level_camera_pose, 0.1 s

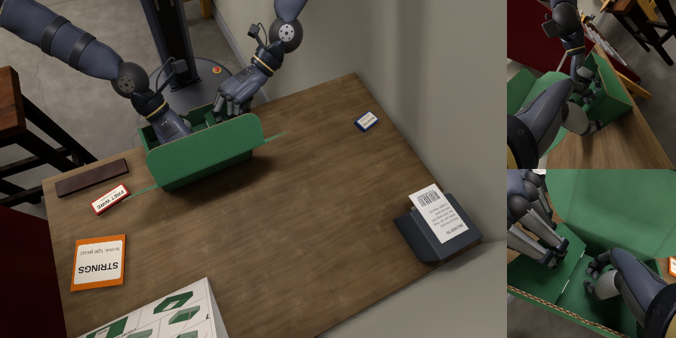R -104 614 321, 35 93 13, 45 -4 -89, 11, tips 16 36 123, 23 64 125, 6 59 121, -9 41 64, -21 39 57. L -24 565 381, -6 93 -35, 88 22 42, 43, tips 15 -18 124, 24 -78 125, 6 -75 125, -10 -40 66, -22 -39 59. Base. Camera 631, 4 92 39, 100 -5 0
R474654330535593513545496411011t500500500i500500500m500500500r500500500l500500500 L494641345494593465588522542043t500500500i500500500m500500500r500500500l500500500 B500500500

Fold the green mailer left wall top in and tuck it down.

R474657331535593514545497411019t499495502m500504504r499500501l500500501 L494643344495595469591517538034t500492499i500504500m500503500r500500498l501500498
